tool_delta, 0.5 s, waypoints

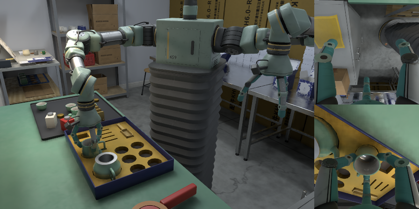R -251 493 807, 0 100 0, -52 0 86, 54, tips 0 -36 146, 32 18 146, -28 17 146. L 345 276 702, 0 100 0, -88 0 47, 142, tips 0 82 147, 71 -41 147, -71 -41 147. Base. Camera 1456, 0 38 93, 100 0 0

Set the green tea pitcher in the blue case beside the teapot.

R500500501500500500512t500494500i506503500m493503500 L500500500500500500500 B500500500
